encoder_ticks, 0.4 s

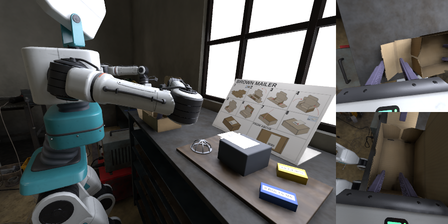R joints 75 36 -79 103 91 -69 -25, 443 -16 19, 0 48 -88, 100 0 0, 51. L joints 90 58 -88 103 98 -84 46, 455 244 45, 1 -18 -98, 0 -98 18, 56. Torso joints 342. Base. Camera 68 -731 324, 48 83 -28, 87 -49 1
2906,2454,1145,3225,3082,1268,1759,51,3075,2704,1042,3225,3162,1092,2568,56,342,0,0,2048

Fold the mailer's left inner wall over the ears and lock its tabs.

2896,2446,1134,3215,3069,1273,1757,51,3113,2605,997,3223,3117,1046,2667,55,339,0,0,2048
